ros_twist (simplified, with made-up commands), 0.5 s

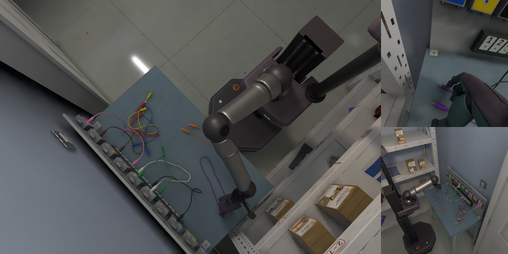R 552 300 34, -1 37 -93, 94 -32 -14, 48, tips 15 4 124, 15 89 125, 6 44 74, -10 40 66, -21 39 60. Base. Camera 570 37 1497, -10 -11 -99, -74 68 0

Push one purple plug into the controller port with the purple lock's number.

twist: {linear: {x: -0.010, y: -0.018, z: -0.003}, angular: {x: 0.09, y: -0.14, z: -0.01}}
gripper: {position: 0.030}
thumb: {thumb_x: 0.001, thumb_y: 0.025, thumb_z: -0.033}
index: {index_x: 0.002, index_y: -0.029, index_z: -0.034}
middle: {middle_x: 0.000, middle_y: 0.000, middle_z: 0.000}
ring: {ring_x: 0.000, ring_y: 0.000, ring_z: 0.000}
little: {little_x: 0.000, little_y: 0.000, little_z: 0.000}
cmd_vel: {linear: {x: 0.000, y: 0.000}, angular: {z: 0.000}}
